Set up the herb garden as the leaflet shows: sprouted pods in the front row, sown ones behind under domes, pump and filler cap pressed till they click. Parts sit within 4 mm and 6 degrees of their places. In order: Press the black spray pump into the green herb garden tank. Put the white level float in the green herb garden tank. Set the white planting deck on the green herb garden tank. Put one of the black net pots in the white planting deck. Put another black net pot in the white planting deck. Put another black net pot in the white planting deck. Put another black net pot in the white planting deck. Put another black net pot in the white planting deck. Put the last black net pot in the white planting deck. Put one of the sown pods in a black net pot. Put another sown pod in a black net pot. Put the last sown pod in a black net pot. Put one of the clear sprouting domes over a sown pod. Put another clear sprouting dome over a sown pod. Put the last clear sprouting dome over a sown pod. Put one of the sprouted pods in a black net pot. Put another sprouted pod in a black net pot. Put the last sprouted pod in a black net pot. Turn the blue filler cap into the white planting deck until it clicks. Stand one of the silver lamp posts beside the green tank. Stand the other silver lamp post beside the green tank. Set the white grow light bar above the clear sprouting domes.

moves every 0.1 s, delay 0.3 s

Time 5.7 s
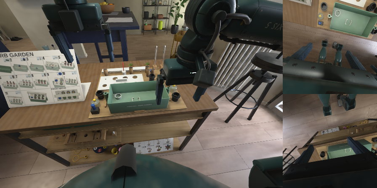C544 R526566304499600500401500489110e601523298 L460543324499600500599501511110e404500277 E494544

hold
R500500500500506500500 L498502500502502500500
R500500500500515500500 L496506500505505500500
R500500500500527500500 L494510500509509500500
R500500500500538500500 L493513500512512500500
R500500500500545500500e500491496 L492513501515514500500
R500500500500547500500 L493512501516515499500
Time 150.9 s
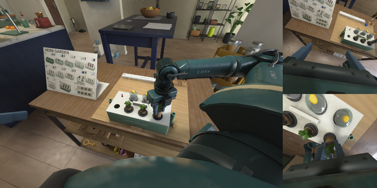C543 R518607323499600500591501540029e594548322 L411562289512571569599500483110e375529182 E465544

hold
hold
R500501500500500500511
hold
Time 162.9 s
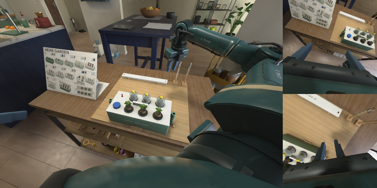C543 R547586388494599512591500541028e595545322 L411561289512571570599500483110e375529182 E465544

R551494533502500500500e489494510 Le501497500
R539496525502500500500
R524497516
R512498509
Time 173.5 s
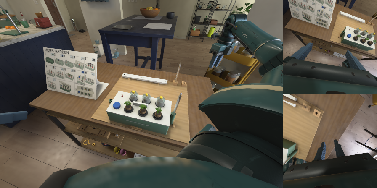C543 R603583389500600500591500540028e601544315 L411562289512571570599500483110e375528182 E465544

B550520500
B556522500
B557522500
B554521499
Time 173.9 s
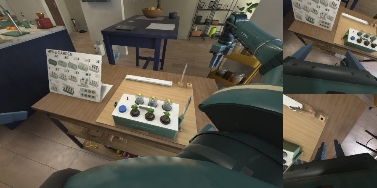C543 R603583389500600500591500540028e602544315 L411562289512571570599500483110e375528182 E465544

B548519499
B537515500
B524510500
hold
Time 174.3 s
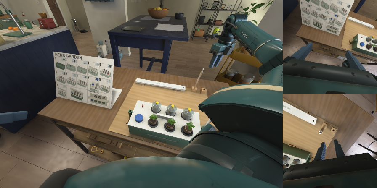C543 R604583388500600500591500540028e602544314 L411562289512571569599500483110e375528182 E465544

hold
hold
hold
hold
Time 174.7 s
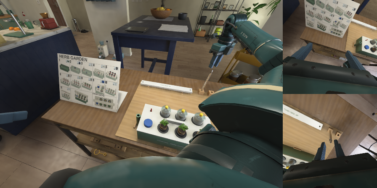C543 R604583389500600500591500540028e602544315 L411562289512571569598500483110e375528182 E465544

hold
hold
hold
hold
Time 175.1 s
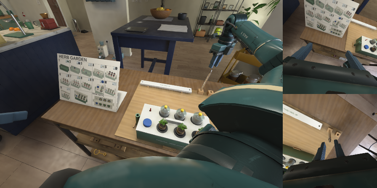C543 R604583389500600500591500540028e602544315 L411562289512571570599500483110e375528182 E465544

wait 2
R500503499
R500506497
R501508496500500501500
R501509497
R500512498
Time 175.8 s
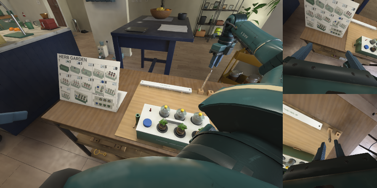C543 R603584388500600500591500540028e602544314 L411562289512571570599500483110e375528182 E465544

R500517500
R500524500
R500531500
R500533500
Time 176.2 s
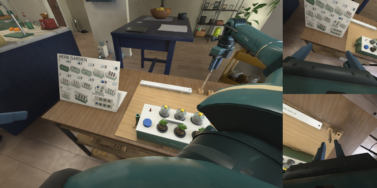C543 R604589387499600500591501541028e604544312 L411562289512571570599500483110e375528182 E465544

R500531500
R500523500
R499515499500500501472
R500507500
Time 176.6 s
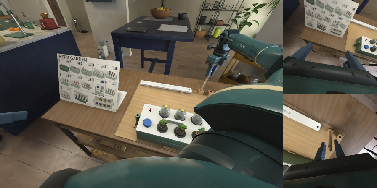C543 R604599387499600500591501540028e604544312 L411562289512571570599500483110e375528182 E465544

R500502500
hold
hold
hold
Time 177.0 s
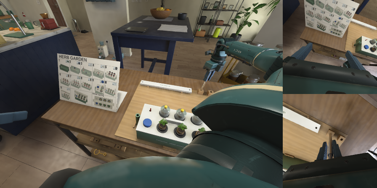C543 R604607387499600500592501540012e604545312 L411562289512571570599500483110e375528182 E465544

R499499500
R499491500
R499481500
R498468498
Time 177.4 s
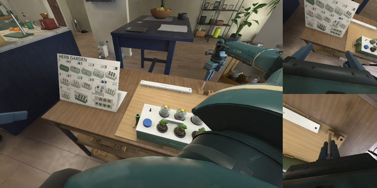C543 R604607387499600500591501540011e604545312 L411562289512571570599500483110e375528182 E465544

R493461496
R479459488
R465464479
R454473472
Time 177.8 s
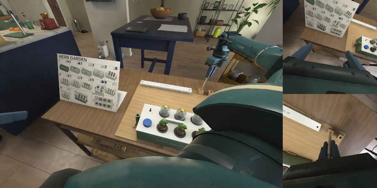C543 R602595387499600500591501540012e605544311 L411562289512571570599500483110e375528182 E465544

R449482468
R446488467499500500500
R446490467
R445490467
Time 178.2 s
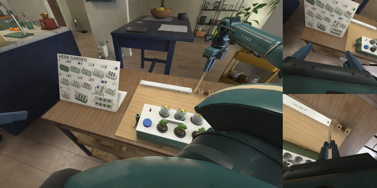C543 R585583376499600501591501541011e609541305 L411562289512571569599500483110e375528182 E465544

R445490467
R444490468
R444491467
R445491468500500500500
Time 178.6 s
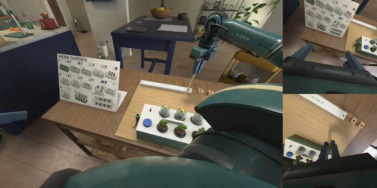C543 R563578363500600501591500541011e609541305 L411562289512571569599500483110e375528182 E465544

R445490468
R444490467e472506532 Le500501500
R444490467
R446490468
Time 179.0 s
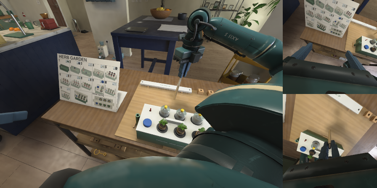C543 R540574350500600501591500541011e603543314 L411562289512571569599500483110e375528182 E465544

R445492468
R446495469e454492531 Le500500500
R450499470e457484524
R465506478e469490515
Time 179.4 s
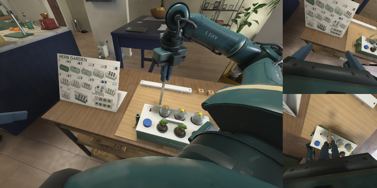C543 R518570336500600500591500541011e587545328 L411562289512571570599500483110e375528182 E465544

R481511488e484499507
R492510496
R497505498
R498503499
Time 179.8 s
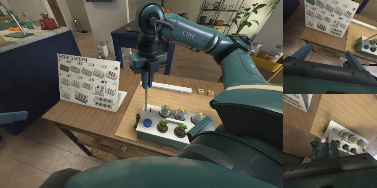C543 R502572327500600500591500541011e573542336 L411562289512571570599500483110e375528182 E465544

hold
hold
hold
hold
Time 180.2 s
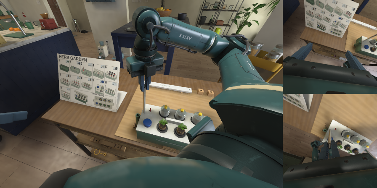C543 R501573326500600501591500540011e572541336 L411562289512571570599500483110e375528182 E465544

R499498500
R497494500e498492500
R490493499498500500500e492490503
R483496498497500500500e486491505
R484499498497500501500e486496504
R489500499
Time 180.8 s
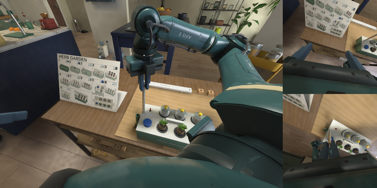C543 R500571326500600500591500541011e571539336 L411562289512571569599500483110e375528182 E465544

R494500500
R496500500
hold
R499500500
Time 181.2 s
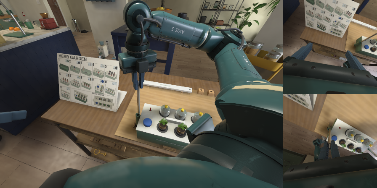C543 R495570325499600496591502541011e566537338 L411561289512571570599500483110e375528182 E465544

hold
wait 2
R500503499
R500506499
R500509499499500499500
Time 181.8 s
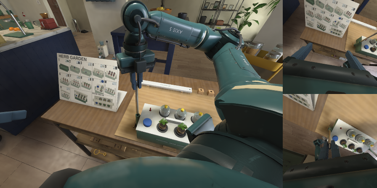C543 R494570325499600497591502540011e566537338 L411561289512571570599500483110e375528182 E465544

R500509500
R500508500
R500507500
R500508500
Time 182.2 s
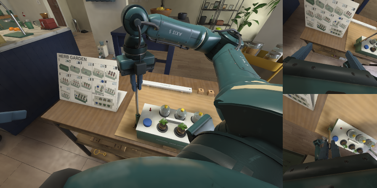C543 R494573325500600496591502540011e566539338 L411561289512571570599500483110e375528182 E465544

hold
hold
hold
R501503499
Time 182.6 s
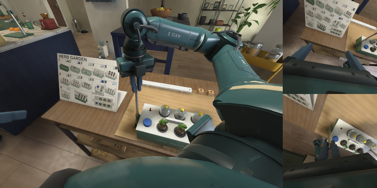C543 R493573325499600496591502540011e566539338 L411561289512571570599500483110e375528183 E465544

R501499500
R500498501
R500497501
hold
hold
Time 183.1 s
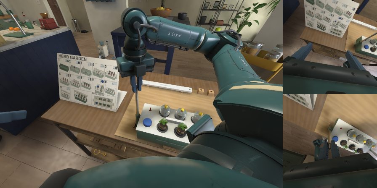C543 R494573325500600496591502540011e566539338 L411561289512571569599500483110e375528182 E465544

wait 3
R500500501
R499500501
hold
R500501500
